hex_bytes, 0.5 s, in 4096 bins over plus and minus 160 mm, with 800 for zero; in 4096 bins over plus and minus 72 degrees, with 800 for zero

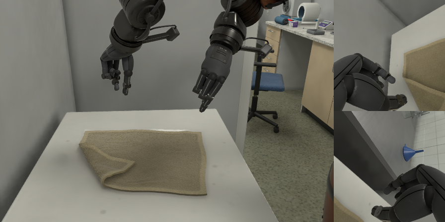R 76 225 566, -33 94 9, -25 0 -97, 14, tips 12 20 105, 13 58 105, 5 37 63, -9 34 56. L -103 221 651, 0 100 0, 64 0 -77, 13, tips 12 -21 105, 13 -58 106, 5 -37 63, -9 -34 56. Camera 1289, 0 39 92, 100 0 0

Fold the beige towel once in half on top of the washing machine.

8BD7FF9FA800800800D448008008008008008008008008008008008007FF7FEA13800800800D5E800800800800800800800800800800800800
